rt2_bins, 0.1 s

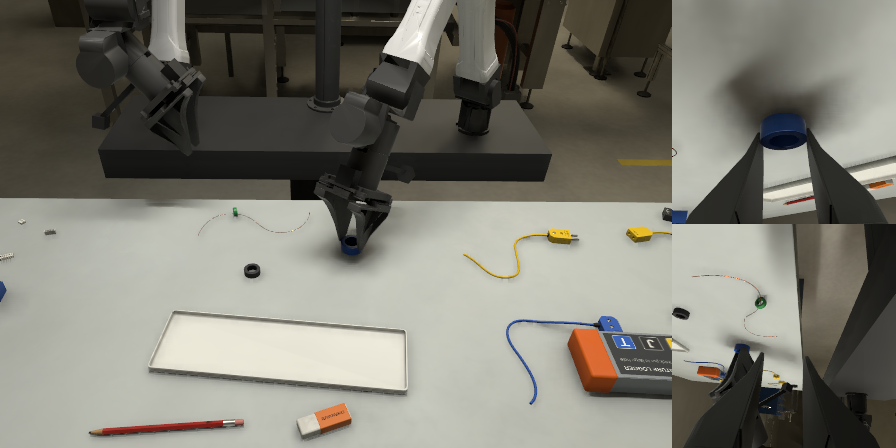R 239 -240 113, 15 67 -73, -98 18 -3, 32. L 381 38 21, 43 -33 -84, 63 78 2, 35. Camera 1059 -18 573, -79 3 -61, 2 100 2

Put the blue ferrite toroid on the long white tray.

0 128 128 128 128 128 128 147 136 128 138 128 130 130 148
